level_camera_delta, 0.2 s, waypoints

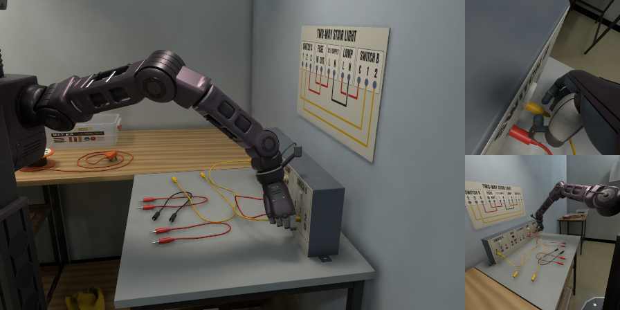R 138 448 821, 26 86 43, 15 41 -90, 10, tips 14 24 91, 14 55 92, 5 36 62, -8 34 53, -18 33 49. Base. Camera 1309, 0 32 95, 100 0 0

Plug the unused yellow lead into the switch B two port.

R490490495500500500501t500500500i500501499m500500501r500500500l500500500 B499500500
